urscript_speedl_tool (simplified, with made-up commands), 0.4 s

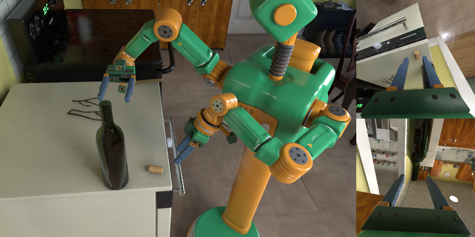R -150 460 616, -1 0 -100, 100 1 -1, 60. L 35 621 563, -43 90 7, -14 1 -99, 38. Camera 717, 3 65 76, 100 -5 0

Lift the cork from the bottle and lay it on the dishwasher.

halt
